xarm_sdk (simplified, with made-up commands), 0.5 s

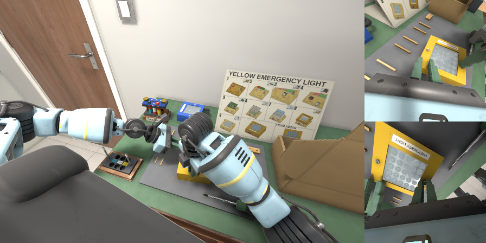R 382 128 951, 0 -1 -100, -54 -84 0, 8. L 467 208 953, 42 -72 -55, -87 -50 -1, 16. Base. Camera 130 38 1416, 67 35 -66, 46 -89 0
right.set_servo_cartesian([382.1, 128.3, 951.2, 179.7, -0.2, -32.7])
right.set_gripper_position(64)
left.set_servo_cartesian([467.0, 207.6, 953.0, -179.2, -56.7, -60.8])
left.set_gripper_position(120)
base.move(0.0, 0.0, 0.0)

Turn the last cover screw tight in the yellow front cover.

right.set_servo_cartesian([383.0, 128.4, 951.2, 179.8, -0.1, -17.0])
right.set_gripper_position(118)
left.set_servo_cartesian([466.2, 208.2, 947.2, -179.7, -55.9, -60.4])
